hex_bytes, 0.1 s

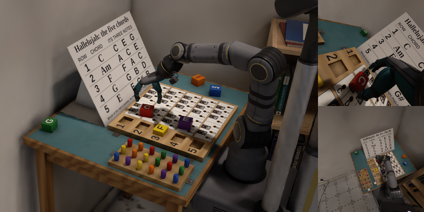R 22 834 1399, 3 100 0, -97 3 22, 62, tips 12 2 104, 20 77 106, 6 77 105. Base. Camera 918, 4 52 85, 100 -7 0

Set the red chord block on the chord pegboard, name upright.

800800800800800800358800800800800800800800800800800800800
